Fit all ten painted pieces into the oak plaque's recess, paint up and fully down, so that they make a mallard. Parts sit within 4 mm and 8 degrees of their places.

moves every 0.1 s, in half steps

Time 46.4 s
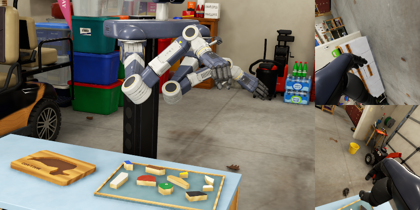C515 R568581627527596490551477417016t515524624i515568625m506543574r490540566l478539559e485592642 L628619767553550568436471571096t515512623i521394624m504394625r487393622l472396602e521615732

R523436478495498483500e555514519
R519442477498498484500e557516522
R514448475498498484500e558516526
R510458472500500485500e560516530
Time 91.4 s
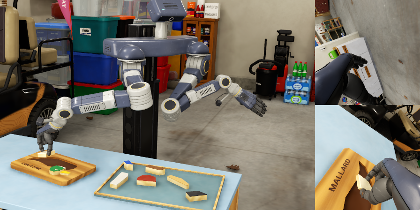C515 R386665653501600500420500560011t515529624i515565625m507545563r490543556l478542551e485598638 L628640767553550568436471571096t515512623i521394624m504394625r487393622l472396602e521636732

R432524545499516503500e423522497
R454522531499512503500
R476514520500506500500
R491504510500502500500
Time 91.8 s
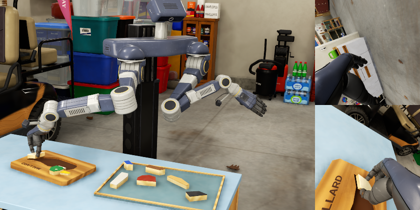C515 R375670660500600500426500567011t515529624i515565625m507545563r490543556l478542551e472602637 L628640767553550568436471571096t515512623i521394624m504394625r487393622l472396602e521637731

R499500503
hold
hold
hold
hold
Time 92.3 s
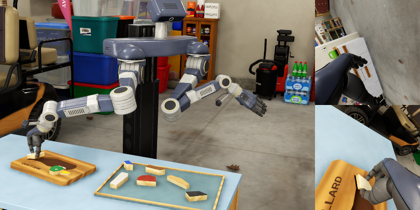C515 R375670660500600500426500568011t515529624i515565625m507545563r490543556l478542551e472602637 L628640767553550568436471571096t515512623i521394624m504394625r487393622l472396602e521637732

R503498503
hold
R501498502
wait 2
R501500502
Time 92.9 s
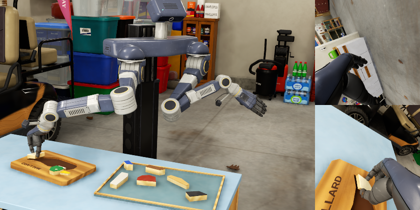C515 R375670660500600500426500568011t515529624i515565625m507545563r490543556l478542551e472602637 L628640767553550568436471571096t515512623i521394624m504394625r487393622l472396602e521637732

R501502502
R501506502
R499508503
R494506502500496500500
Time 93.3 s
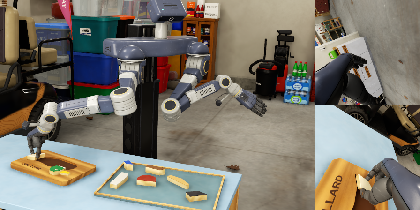C515 R375672660500600500426500567011t515529624i515565625m507545563r490543556l478542551e472603638 L628640767553550568436471571096t515512623i521394624m504394625r487393622l472396602e521637732

R490504502500494500500
R493502503498496501500
R497502503
R499502503
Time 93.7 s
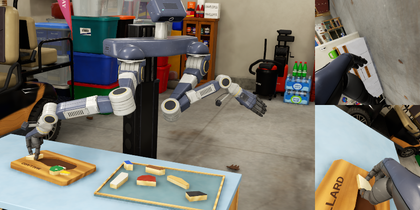C515 R374673660500600500424500565011t515529624i515565625m507545563r490543556l478542551e471604638 L628640767553550568436471571096t515512623i521394624m504394625r487393622l472396602e521637732

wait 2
R501498502
Rt500509497i501490497
Rt500503499i501497499
R501496502t500499500i500501500
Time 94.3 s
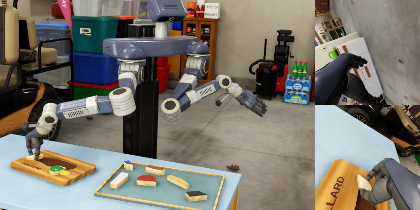C515 R374673660500600500424500565011t515529624i515565625m507545563r490543556l478542551e471604638 L628640767553550568436471571096t515512623i521394624m504394625r487393622l472396602e521637732

Rt500498500i500502500
R501496502t500497500i500503500
R500490504t500496500i500504500
R503482501500498500500t500489500i500511500m500499505r500498504l500499504
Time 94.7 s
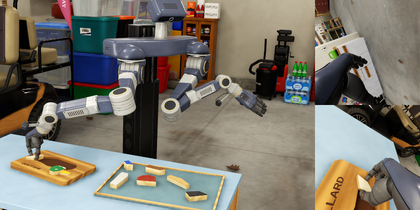C515 R374672660500600500424500565016t515525624i515568625m507545563r490543556l478542551e471603638 L628640767553550568436471571096t515512623i521394624m504394625r487393622l472396602e521637732

R514474497500496500500t500483500i500516500m500499506r500499504l500499503e516480496
R528466489500494500500m500500506r500498507l501498506e533474495
R548462481500490500500m499500506l500500503e555472497
R568464470500484500500m499500506r500500504l500500503e579474503
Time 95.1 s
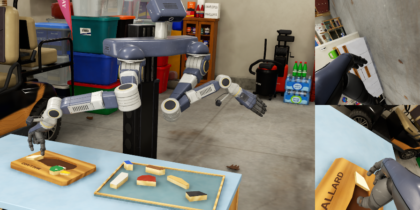C515 R380665657500600500421500561039t515510624i515584625m507544570r490541563l478540556e478598637 L628640767553550568436471571096t515512623i521394624m504394625r487393622l472396602e521636732

R591474459500478500500i500501500r500500502l500500502e602478513
R610484451500474500500m500500502r500500502e621482527
R620492450502474499500e624488540
R619496448501474497500r500500502l501500501e615490551
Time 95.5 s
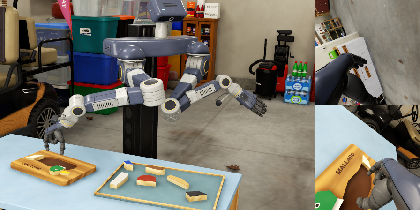C515 R403661646499600500411499546041t515508624i515585625m506544574r490541565l478540558e503594643 L628640767553550568436471571096t515512623i521394624m504394625r487393622l472396602e521636732

R617498448499474498500e606496561
R618500450499472498500e601494569
R618500450500472500500l500499501e591496575
R619498448500474500500e579496578
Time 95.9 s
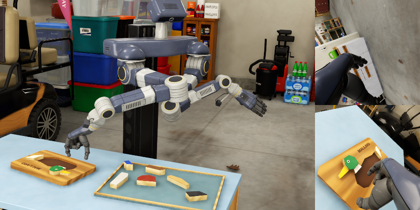C515 R429661635499600500404499526041t515508624i515585625m506544574r490541566l479540559e526593658 L628640767553550568436471571096t515512623i521394624m504394625r487393622l472396602e521637732

R618498450499474498500e566500577
R618500450501472497500e553504573
R618500450499472498500e543504569
R618500450500472500500e537498565
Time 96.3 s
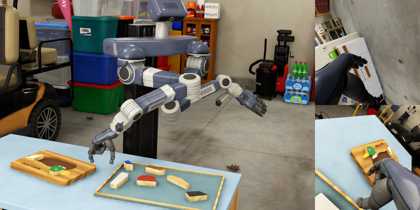C515 R452661625500600500400500509041t515508624i515585625m506544574r490541566l479539560e539594675 L628640767553550568436471571096t515512623i521394624m504394625r487393622l472396602e521636732

R618498450500474500500e525500552
R617498448499474498500e521500546
R618500450499472498500e515502537
R618500450499472498500e509508529
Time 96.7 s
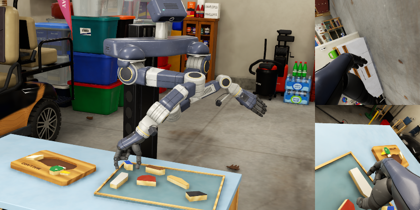C515 R482661612500600500401500485041t515508624i515585625m506544574r490541566l479539560e544594685 L628640767553550568436471571096t515512623i521394624m504394625r487393622l472396602e521637732

R618498450500472500500e506508519
R619500452500472500500e502502506
R619500452499474498500e499504498
R619498452499474498500e496506489
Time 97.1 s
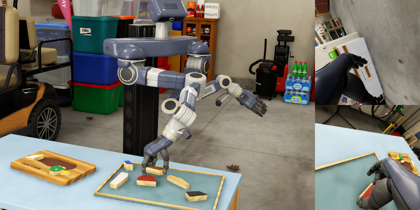C515 R508661601499600500406499465041t515508624i515585625m506544574r490541566l479539560e544595688 L628640767553550568436471571096t515512623i521394624m504394625r487393622l472396602e521637732

R617502453499472498500e492508475
R615506454499472498500e488510470
R600516460500476500500e483514464
R580524468499482498500
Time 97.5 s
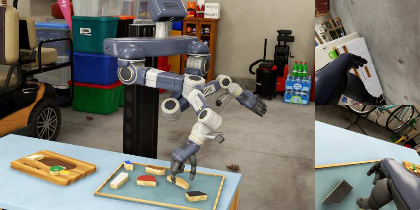C515 R531662592499600500414499449041t515508624i515585625m506544574r490541566l479539560e542597682 L628640767553550568436471571096t515512623i521394624m504394625r487393622l472396602e521636732

R556524478499486498500
R535520486499490498500
R517510493
R504502500
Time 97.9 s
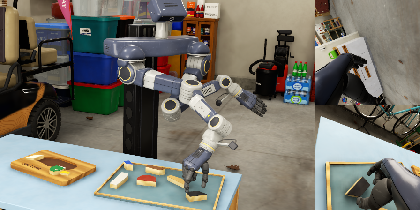C515 R542668587500600500419500441041t515508624i515585625m506544574r490541566l479539560e539601677 L628640767553550568436471571096t515512623i521394624m504394625r487393622l472396602e521636732

hold
hold
R498508501
R498516501
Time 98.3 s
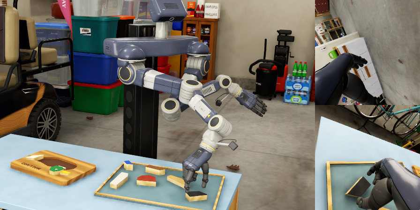C515 R542668587500600500419500441041t515508624i515585625m506544574r490541566l479539560e539601677 L628640767553550568436471571096t515512623i521394624m504394625r487393622l472396602e521636732

R498522501
R499522503
R499514503
R499508503
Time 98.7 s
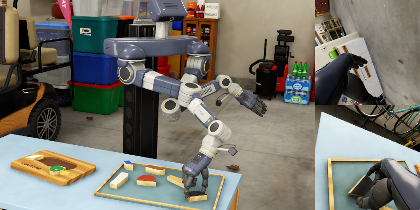C515 R542673587500600500419500441041t515508624i515585625m506544574r490541566l479539560e538604676 L628640767553550568436471571096t515512623i521394624m504394625r487393622l472396602e521636732

hold
hold
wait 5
Rt500505500i500495500
hold
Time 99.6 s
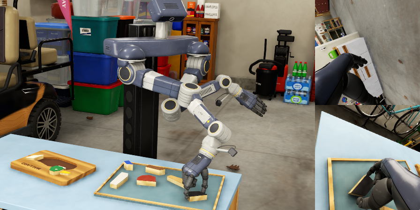C515 R542673587500600500419500441040t515509624i515584625m506544574r490541566l479539560e538604676 L628640767553550568436471571096t515512623i521394624m504394625r487393622l472396602e521636732

Ri500495500
Rt500504500i500495500
Rt500501500i500497500r500500499
Rt501507500i501493500m500500498r500500498l500501498
Rt501512499i501489499m500500497r500500497l501500497
Rt501513499i501488499m500500497r500500497l501501497
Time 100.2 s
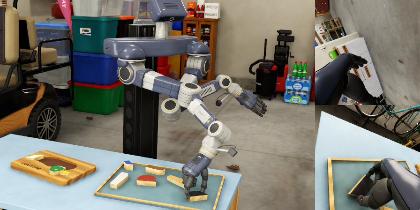C515 R542673587500600500419500441033t515513624i515579626m506544572r490541564l479539558e538604676 L628640767553550568436471571096t515512623i521394624m504394625r487393622l472396602e521636732

R498490501t501514498i501486498m500500497r500500497l501501497
R498478501t501514498m500500497r500500497
R491466506m500500497r500500497l500500498
R480460510500498500500m500500497r500500497l500500498e516474517
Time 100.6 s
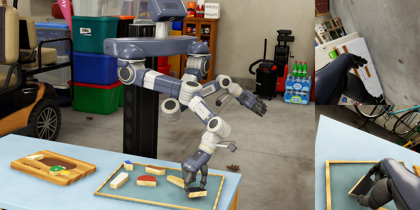C515 R541668587500600500419500441032t515514624i515579626m506544568r490541561l479540555e539602678 L628640767553550568436471571096t515512623i521394624m504394625r487393622l472396602e521636732

R464458517500496500500e521468530
R446464526500492500500m500500497r500501497l500501498e524470544
R424472535500490500500
R401484544500488500500m500500497r500501498l500501498
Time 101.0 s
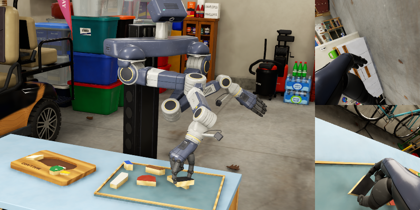C515 R527662593501600500423500436032t515514624i515579626m506544565r490541558l479541552e544595687 L629640767553550568436471571096t515512623i521394624m504394625r487393622l472396602e521637732

R389492547500486500500e515470542
R386496548501486502500m500501498r499501499e509462522
R385498551501486502500e504456509 Le499498498
R385500553500486500500e497444493
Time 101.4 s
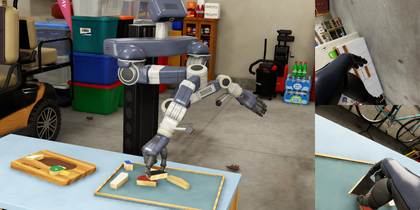C515 R503661604501600500431501428033t515514624i515579626m506545563r490542557l478541551e546587693 L628640767553550568436471571096t515512623i521394624m504394625r487393622l472396602e521637731

R390498549500488500500e490432474
R401500544501488502500e478424457
R412500540501488502500e464416443
R418498537501490502500e466448449
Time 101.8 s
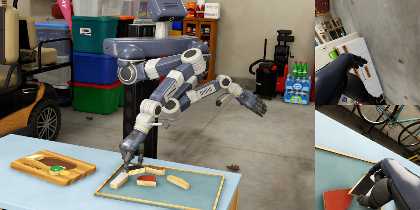C515 R482661613501600500437501422033t515514624i515579626m506545563r490542557l478541551e541569684 L628640767553550568436471571096t515512623i521394624m504394625r487393622l472396602e521636732

R421498538501490502500e484500466
R424500537501490502500e498538473
R415500541500488500500e499572466
R398498546500486500500e485592446
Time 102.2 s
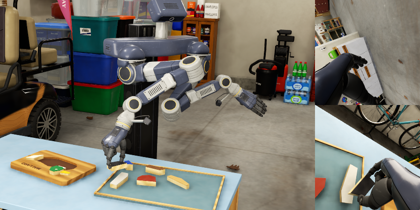C515 R463662622500600501443501418033t515514624i515579626m506545563r490542557l478541551e539576676 L629640767553550568436471571096t515512623i521394624m504394625r487393622l472396602e521636732

R388496549498484501500e463594424
R387498552498484501500e434590412
R387500552500486500500e412578404
R390498553500486500500e386564404
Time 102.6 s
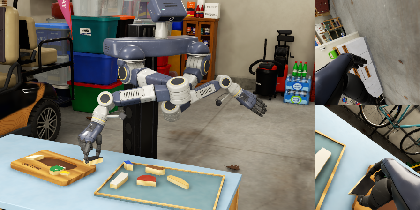C515 R442661631500600501452500413033t515514624i515579626m506545563r490542557l478541551e526595658 L628640767553550568436471571096t515512623i521394624m504394625r487393622l472396602e521636732

R389500556499484498500e366556408
R389500556499484498500e348550423
R389498556500486500500e340542446
R389498556500486500500e339534466
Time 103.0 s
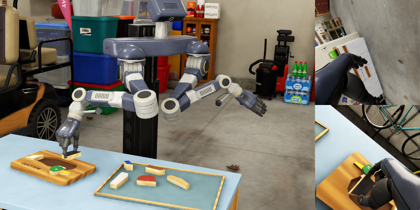C515 R417661643500600501462501407033t515514624i515579626m506545563r490542557l478541551e494606641 L628640767553550568436471571096t515512623i521394624m504394625r487393622l472396602e521636732

R389498556498486501500t500514499i502486498r500501499e339528485
R389500558498488501500e344522505
R402510552500488500500e369518516
R419520546500490500500e396516525
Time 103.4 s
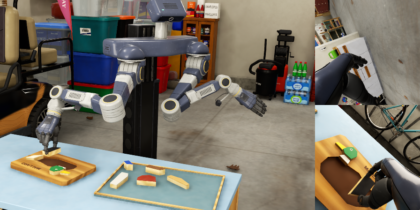C515 R391663655500600501473501404033t514514625i516578626m506545563r490543556l478541551e461612641 L628640767553550568436471571096t515512623i521394624m504394625r487393622l472396602e521637732

R442522532498494501500
R461520522498496501500
R481512512
R493502505
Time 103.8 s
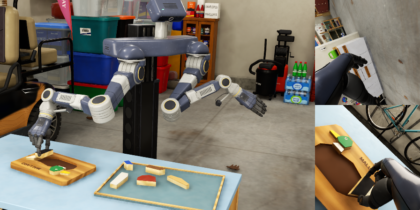C515 R384667659500600500476500403033t514514625i516578626m506545563r490543556l478541551e449614645 L628640767553550568436471571096t515512623i521394624m504394625r487393622l472396602e521636732

hold
hold
R501500502500502500500
R498502501500504500500
R498506501500504500500
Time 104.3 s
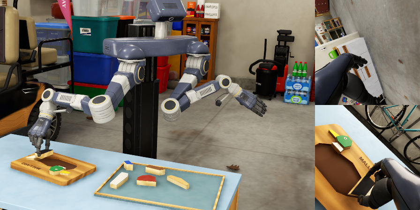C515 R384667659500600500474500403033t514514625i516578626m506545563r490543556l478541551e450614645 L628640767553550568436471571096t515512623i521394624m504394625r487393622l472396602e521636732

R500508500
R501510502
R501512502
R501512502
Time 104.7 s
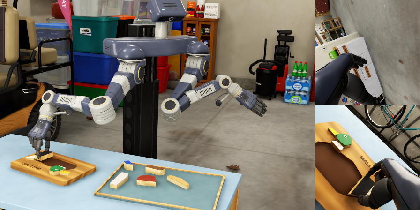C515 R384670658500600500474500404033t514514625i516578626m506545563r490543556l478541551e450616645 L628640767553550568436471571096t515512623i521394624m504394625r487393622l472396602e521636732

R499510503t502514498
R495508504500498500500
R491506506500496500500
R493504505
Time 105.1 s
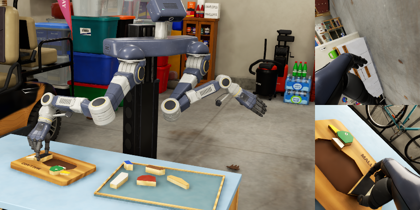C515 R383672659500600500475500403033t515514625i516578626m506545563r490543556l478541551e449617646 L628640767553550568436471571096t515512623i521394624m504394625r487393622l472396602e521636732

R497504503
hold
R501500502
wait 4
R501500502
hold
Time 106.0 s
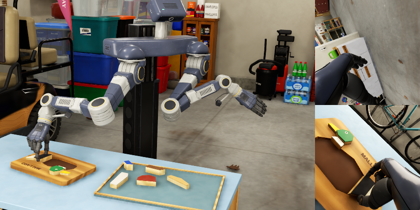C515 R382673659500600500475500403034t515513624i515578625m506545563r490543556l478541551e449617647 L628640767553550568436471571096t515512623i521394624m504394625r487393622l472396602e521636732

hold
Rt501507499i500493499
Rt501500500i500500501
R501498502t500499500i500502500
Rt500498500i500503500
R501490502t500496500i501503499e499490496
R503482501t500495500i500504500m500499503r500499502l500499502
R512472493t500497500m500499507r500500504l500499504
